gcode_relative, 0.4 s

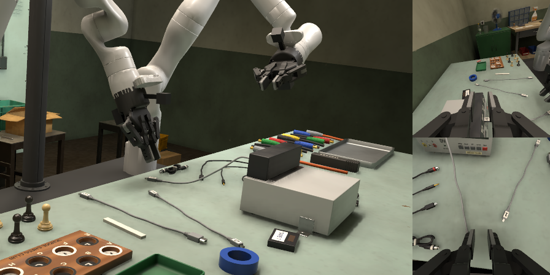R 275 28 81, 49 2 -87, 3 -100 -1, 21. L 499 154 268, 7 -94 -34, -98 0 -20, 21. Camera 853 -903 340, -42 89 -19, 89 44 11

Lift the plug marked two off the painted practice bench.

T1 G91 G1 X-13.7 Y24.1 Z-20.0 A-0.6 B-4.6 C11.3 S21.2
T2 G91 G1 X5.2 Y-2.6 Z-8.9 A-9.2 B0.3 C7.6 S21.4
